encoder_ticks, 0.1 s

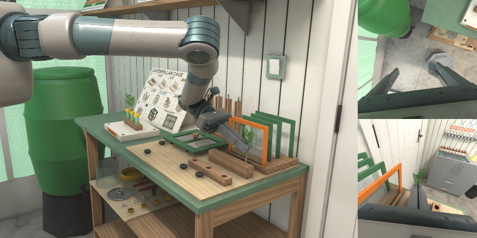R joints 95 70 -133 107 -136 105 -32, 427 -709 105, -16 -87 -47, -98 18 1, 2. L joints 107 79 -81 128 -70 108 -127, 397 418 339, 0 0 -100, 0 -100 0, 128. Torso joints 788. Base. Camera -484 -1012 456, 83 50 -26, 52 -86 0
3132,2839,532,3266,500,3244,1688,2,3271,2943,1130,3508,1249,3279,604,128,788,0,0,2048

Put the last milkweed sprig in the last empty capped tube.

3164,2856,539,3286,500,3272,1662,0,3271,2943,1130,3508,1249,3279,604,128,788,0,0,2048
